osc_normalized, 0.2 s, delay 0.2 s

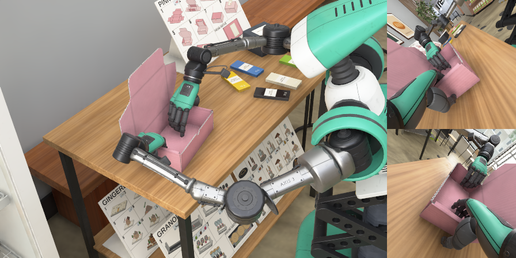R 609 -24 14, 6 -1 -100, 25 97 0, 70, tips 15 8 124, 22 102 124, 4 83 123, -12 85 122, -27 87 109. L 653 180 25, 10 -24 -96, 23 95 -22, 7, tips 15 -41 121, 22 -62 125, 4 -63 125, -12 -64 122, -27 -64 110. Base. Camera 214 1254 1040, 22 -75 -62, -97 -24 -6

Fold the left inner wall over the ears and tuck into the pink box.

[-0.001, -0.002, -0.009, 0.000, 0.000, 0.000, -0.15, 0.000, 0.000, 0.000, -0.006, -0.046, 0.005, -0.002, 0.005, 0.007, 0.000, 0.000, 0.000, 0.000, 0.000, 0.000, 0.000, 0.000, 0.000, -0.005, 0.000, 0.000, 0.99, 0.000, 0.000, 0.000, 0.000, 0.000, 0.000, 0.000, 0.000, 0.000, 0.000, 0.000, 0.000, 0.000, 0.000, 0.000, 0.000, 0.000, 0.000]
